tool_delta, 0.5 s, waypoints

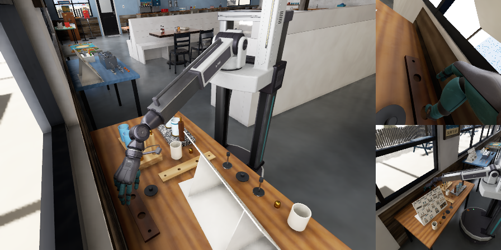R -239 611 500, -12 98 -17, -19 -19 -96, 71, tips 15 4 122, 23 89 123, 6 91 123, -9 31 78, -18 32 70. Base. Camera 683, -2 53 85, 100 4 0

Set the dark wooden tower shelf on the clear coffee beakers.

R511505508520498567501t500499500i500501500m500500500r500499499l501500501 B500500500
